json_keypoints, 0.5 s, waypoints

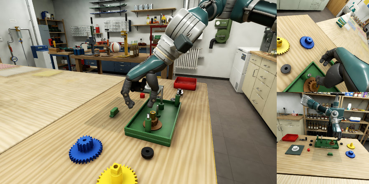R 520 -15 106, 0 1 -100, 96 29 1, 38, tips 15 20 124, 24 74 126, 6 72 126, -10 40 66, -22 39 59. Base. Camera 383 331 290, 35 -86 -37, -93 -38 -1
{"arm": {"points": [519.5, -15.5, 225.7, 492.1, -23.2, 105.5, 547.8, -6.6, 105.8], "thumb": [14.7, 20.0, 124.4], "index": [23.6, 74.2, 125.7], "middle": [6.2, 71.8, 125.6], "ring": [-10.0, 40.1, 66.2], "little": [-21.6, 39.1, 59.4]}, "base": [0.0, 0.0, 0.000]}

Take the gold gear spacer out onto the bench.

{"arm": {"points": [489.9, -49.6, 213.3, 467.3, -58.6, 93.3, 512.5, -40.0, 93.4], "thumb": [14.7, 22.3, 124.4], "index": [23.6, 69.5, 125.7], "middle": [6.1, 69.3, 125.6], "ring": [-10.0, 40.1, 65.5], "little": [-21.4, 39.1, 59.5]}, "base": [-0.3, 0.7, 0.000]}
